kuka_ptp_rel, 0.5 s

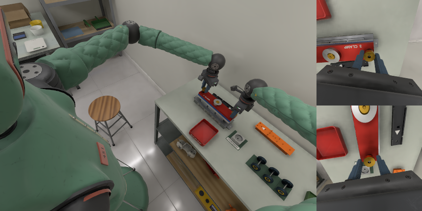R joints 102 32 -119 93 -81 67 138, 840 -141 121, 0 -1 -100, 99 14 0, 42. L joints 84 32 -93 92 84 -84 -138, 840 92 120, 0 0 -100, 30 95 0, 31. Torso joints 694. Base. Camera 205 -231 788, 37 46 -81, 81 -58 3

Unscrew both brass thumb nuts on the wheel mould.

R: PTP_REL {A1 -1.57, A2 0.89, A3 2.62, A4 0.21, A5 -1.80, A6 1.59, A7 -56.60}
R: GRIP(17.8)
L: PTP_REL {A1 -0.91, A2 0.00, A3 1.48, A4 -0.03, A5 -0.61, A6 -1.18, A7 56.93}
L: GRIP(18.1)
SET_torso({t1 -1.2})
